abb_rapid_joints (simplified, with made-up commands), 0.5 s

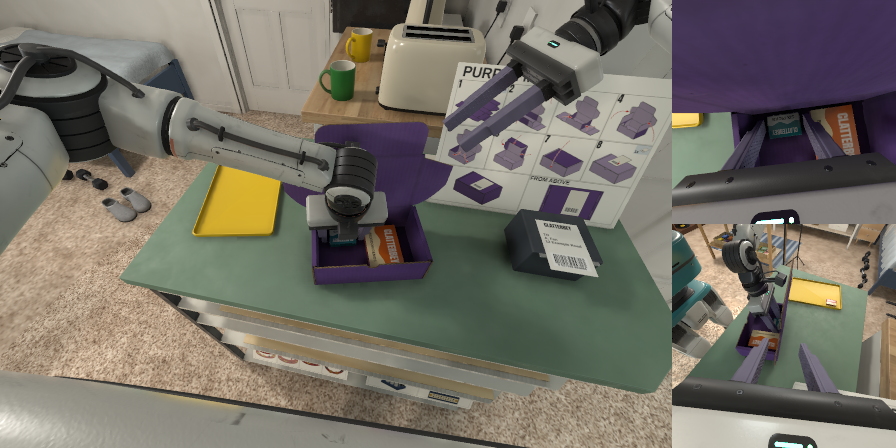R joints 89 27 -72 42 122 -101 -80, 573 -145 233, -21 67 -71, 97 24 -5, 55. L joints 92 15 -110 100 68 -73 102, 486 40 20, 33 6 -94, 20 -98 1, 69. Torso joints 395. Base. Head 8 52. Camera 144 10 497, 61 8 -79, 13 -99 0
T_ROB_R: MoveAbsJ [89.4,27.3,-72.0,41.8,122.0,-100.8,-80.4], v10, fine, tool0;
T_ROB_R: g_MoveTo 55.2;
T_ROB_L: MoveAbsJ [92.1,15.1,-109.9,99.8,68.3,-73.5,102.5], v10, fine, tool0;
T_ROB_L: g_MoveTo 69.0;
Set_torso [394.9];
Set_base [0.0,0.0,0.0];
Set_head [7.5,52.0];

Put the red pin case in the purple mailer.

T_ROB_R: MoveAbsJ [88.5,27.5,-72.1,42.1,121.9,-100.1,-80.9], v10, fine, tool0;
T_ROB_L: MoveAbsJ [95.4,16.2,-106.9,101.5,72.0,-76.5,101.0], v30, fine, tool0;
Set_torso [403.1];
Set_base [0.2,0.0,0.0];
